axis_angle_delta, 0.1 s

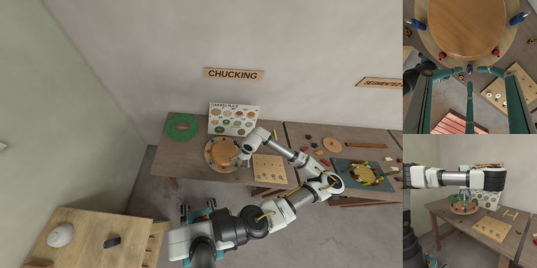R 360 -324 117, 0 -1 -100, -7 -100 1, 42, tips 0 -28 200, 23 14 200, -23 14 200. Base. Head -10 58. Camera 87 -22 1006, 52 -9 -85, -17 -98 -1

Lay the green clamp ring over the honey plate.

position: 0.0 0.1 3.1; rotation: -0.28 0.96 0.07 0.2; gripper: 7.0; thumb: 0.0 -1.7 0.0; index: 1.5 0.9 0.0; middle: -1.5 0.9 0.0
head: 0.1 0.0
